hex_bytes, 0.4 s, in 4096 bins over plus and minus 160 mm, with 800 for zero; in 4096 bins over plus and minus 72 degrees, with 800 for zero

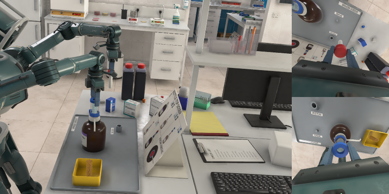R -179 642 1411, 0 100 0, 44 0 -90, 44. L -129 566 1633, 0 100 1, -18 -1 98, 37. Base. Camera 891, 3 39 92, 100 -9 0

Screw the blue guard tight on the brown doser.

80080180080D7FCD80A7B800800800800800800B37800800800
